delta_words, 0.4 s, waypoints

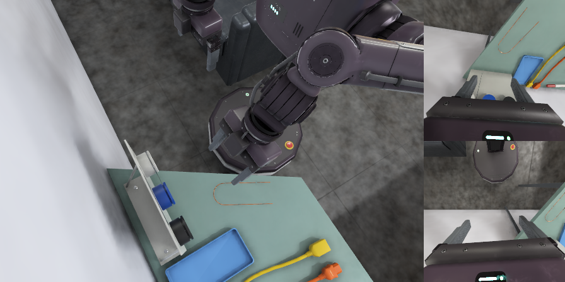R -5 500 425, 0 100 0, 57 0 -82, 110. L 62 528 156, -35 91 -22, 54 1 -84, 76. Base. Camera 1577, 6 93 36, 100 -6 0

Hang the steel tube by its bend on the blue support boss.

R right 0 L left 105 down 36 away 20 tipnear 14 cw 2 tipleft 22 B500500500
